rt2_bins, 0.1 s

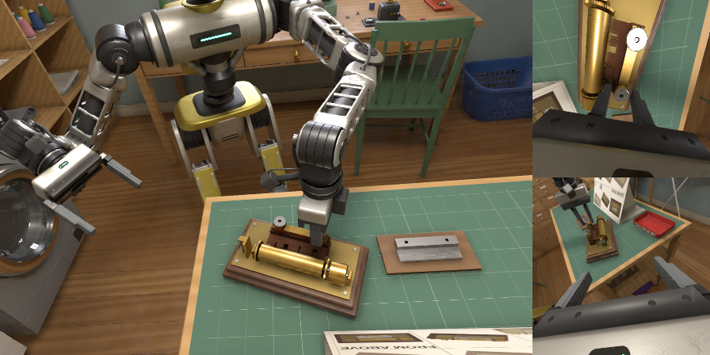R 396 -303 978, 63 59 -50, 69 -73 0, 110. L 557 40 896, 0 0 -100, -75 66 0, 34. Base. Camera 891 -141 1413, -69 19 -70, 35 93 -10

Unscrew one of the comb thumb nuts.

0 128 128 128 128 128 128 0 128 128 127 129 128 83 176 128 128 128
